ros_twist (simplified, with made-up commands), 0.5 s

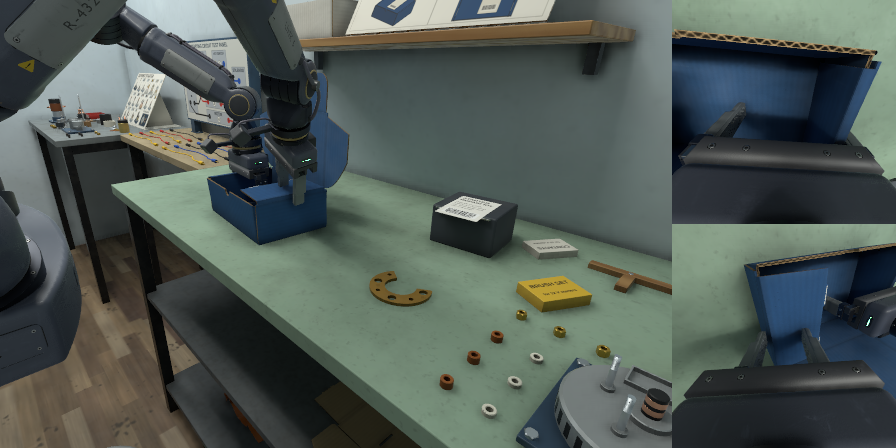R 542 -100 92, 22 35 -91, 9 92 37, 50. L 551 74 15, 0 0 -100, 10 100 0, 109. Base. Camera 120 -695 315, 62 68 -38, 74 -67 0

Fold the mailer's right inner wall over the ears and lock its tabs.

right_twist: {linear: {x: 0.004, y: 0.002, z: -0.016}, angular: {x: -0.19, y: -0.08, z: -0.03}}
right_gripper: {position: 0.050}
left_twist: {linear: {x: 0.000, y: -0.001, z: 0.000}, angular: {x: 0.00, y: 0.00, z: 0.00}}
left_gripper: {position: 0.110}
cmd_vel: {linear: {x: 0.000, y: 0.000}, angular: {z: 0.000}}
